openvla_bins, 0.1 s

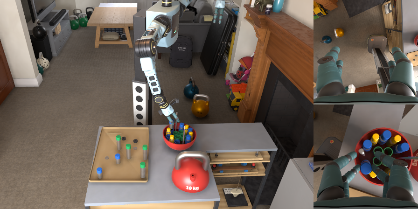R 106 92 1661, 44 64 63, 34 53 -78, 38, tips 19 -27 131, 19 27 131, -19 20 132, -19 -19 132. L 442 -615 1916, -2 83 56, -30 53 -80, 112, tips 19 66 131, 19 -66 131, -19 -66 131, -19 66 131. Base. Camera 1158, 2 -83 -56

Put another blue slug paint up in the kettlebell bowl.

128 128 128 128 128 128 86 128 128 128 128 128 128 128 128 128 128 128 128 128 128 128 128 128 128 255 128 128 128 128 128 128 128 128 128 128 128 128 128 128 128
